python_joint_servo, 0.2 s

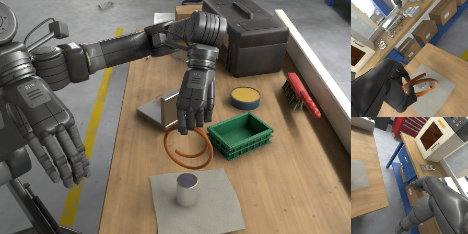R joints 136 14 -83 100 -90 97 -94, 436 30 1098, 0 0 -100, 100 0 0, 96, tips 15 -12 123, 21 106 124, 4 106 125, -13 107 122, -28 104 102. L joints 107 73 -70 100 115 -83 -29, 461 319 1003, 1 0 -100, -49 87 0, 4, tips 19 -33 107, 19 -58 108, 6 -45 64, -10 -42 58, -22 -41 52. Torso joints 177. Camera 886 -175 1503, -56 59 -58, 73 68 0
right.servo_j([2.370, 0.250, -1.443, 1.746, -1.566, 1.695, -1.646])
right.gripper.move(0.096)
right.move_thumb(0.015, -0.012, 0.123)
right.move_index(0.021, 0.106, 0.124)
right.move_middle(0.004, 0.106, 0.125)
right.move_ring(-0.013, 0.107, 0.122)
right.move_little(-0.028, 0.104, 0.102)
left.servo_j([1.859, 1.269, -1.225, 1.742, 2.014, -1.446, -0.503])
left.gripper.move(0.004)
left.move_thumb(0.019, -0.033, 0.107)
left.move_index(0.019, -0.058, 0.108)
left.move_middle(0.006, -0.045, 0.064)
left.move_ring(-0.010, -0.042, 0.058)
left.move_little(-0.022, -0.041, 0.052)
torso.move(0.177)

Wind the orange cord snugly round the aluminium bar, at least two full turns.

left.servo_j([1.831, 1.282, -1.232, 1.762, 2.006, -1.415, -0.513])
left.gripper.move(0.000)
left.move_thumb(0.018, -0.036, 0.105)
left.move_index(0.020, -0.054, 0.106)
left.move_little(-0.021, -0.040, 0.053)
